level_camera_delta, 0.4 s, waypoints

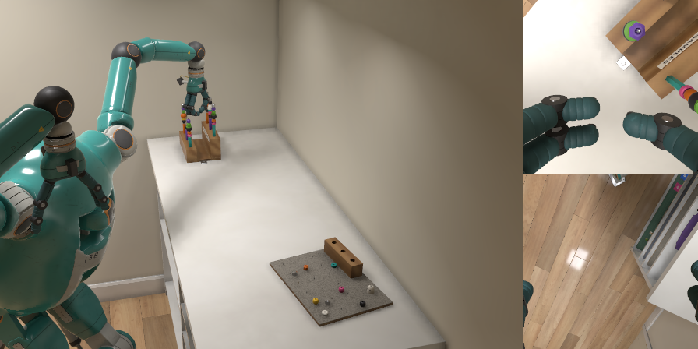R -391 606 1087, -1 100 0, 71 0 70, 126, tips 0 -75 146, 12 74 147, -12 74 147. L -234 762 2127, 1 100 1, 52 -1 85, 17, tips 0 18 130, 12 -16 131, -12 -16 130. Base. Camera 1772, 0 43 90, 100 0 0

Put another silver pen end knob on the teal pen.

R500500500 L567520365499534501501t500499499i500500500m500500500 B500500500
